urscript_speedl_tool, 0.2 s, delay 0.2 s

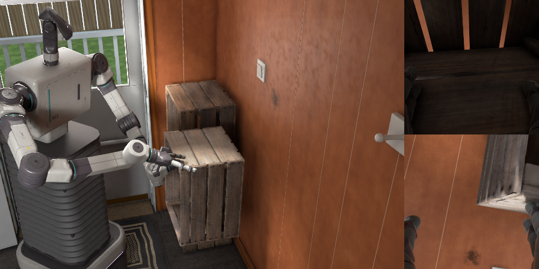R -64 1033 1641, 87 42 25, -36 22 91, 126, tips 0 -75 146, 12 75 147, -12 74 147. L -6 1101 1868, 90 -24 35, -37 -6 93, 126, tips 0 75 145, 12 -74 147, -12 -74 147. Camera 1947, 0 48 88, 100 0 0

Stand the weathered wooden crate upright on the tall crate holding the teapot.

speedl(in_tool([-0.074, -0.018, -0.038, 0.00, 0.00, 0.00]), a=5) # right
rq_move(0) # right
set_thumb([0.000, 0.000, 0.000]) # right
set_index([0.000, 0.000, 0.000]) # right
set_middle([0.000, 0.000, 0.000]) # right
speedl(in_tool([-0.082, 0.006, 0.021, 0.00, 0.00, 0.00]), a=5) # left
rq_move(1) # left
set_thumb([0.000, 0.000, 0.000]) # left
set_index([0.000, 0.000, 0.000]) # left
set_middle([0.000, 0.000, 0.000]) # left
